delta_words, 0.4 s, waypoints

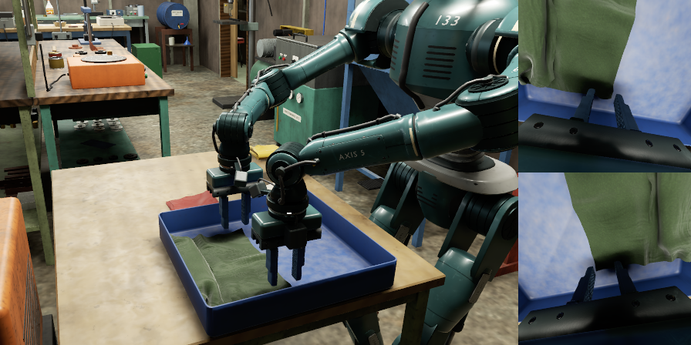R -44 474 908, 0 100 1, -91 1 -41, 36. L 53 473 702, 0 100 0, 93 0 38, 36. Base. Camera 518, 1 37 93, 100 -2 0

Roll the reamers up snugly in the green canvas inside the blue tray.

R right 7 down 9 away 2 tipaway 0 L right 4 down 8 away 1 B500500500
